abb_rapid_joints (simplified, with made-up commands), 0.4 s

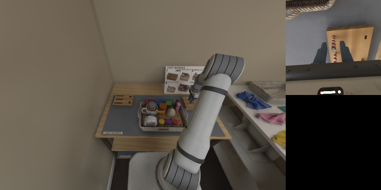R joints 30 38 95 0 46 -117, 553 -288 124, 0 0 -100, 100 -5 0, 30. Torso joints 553. Base. Camera 5 147 748, 71 -2 -70, -3 -100 0
MoveAbsJ [30.2,38.1,95.4,-0.4,46.5,-117.3], v10, fine, tool0;
g_MoveTo 30.0;
Set_torso [553.0];
Set_base [0.0,0.0,0.0];

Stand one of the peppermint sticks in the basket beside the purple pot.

g_MoveTo 0.0;
